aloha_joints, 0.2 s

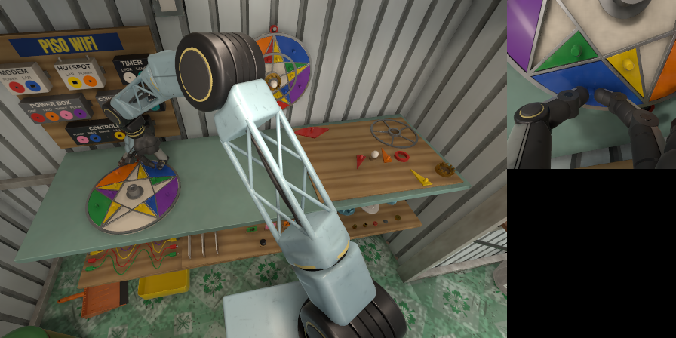R joints -24 46 20 81 -23 55 -16, 712 449 35, 8 -4 -100, 39 92 0, 5, tips 0 -16 175, 30 126 155, 0 13 178, -30 125 156. Torso joints 334. Base. Camera 17 189 724, 65 -13 -75, -19 -98 0
[-0.416, 0.797, 0.343, 1.419, -0.399, 0.952, -0.284, 0.04, 0.000, -0.016, 0.175, 0.030, 0.126, 0.155, 0.000, 0.013, 0.178, -0.030, 0.125, 0.156, 0.334, 0.000, 0.000, 0.000]

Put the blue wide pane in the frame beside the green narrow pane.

[-0.417, 0.797, 0.343, 1.418, -0.399, 0.952, -0.284, 0.00, 0.000, -0.009, 0.172, 0.030, 0.127, 0.155, 0.000, 0.001, 0.173, -0.030, 0.125, 0.156, 0.334, 0.000, 0.000, 0.000]
